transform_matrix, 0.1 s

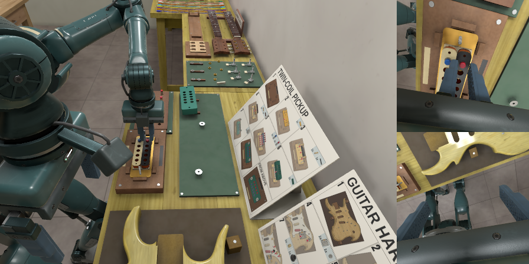R 364 -220 1163, 0 0 -100, 0 -100 0, 110. L 354 165 924, 0 1 -100, 99 13 0, 17. Base. Camera 525 -386 1471, -2 73 -68, 100 7 5
right matrix: 1.000 0.000 0.000 0.364 0.000 -1.000 0.000 -0.220 0.000 0.000 -1.000 1.163; gripper: 0.110
left matrix: -0.128 0.992 0.001 0.354 0.992 0.128 0.005 0.165 0.005 0.002 -1.000 0.924; gripper: 0.017
base: 0.000 0.000 0.000

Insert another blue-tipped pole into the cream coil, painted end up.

left matrix: -0.129 0.992 0.001 0.345 0.992 0.129 0.005 0.194 0.005 0.001 -1.000 0.937
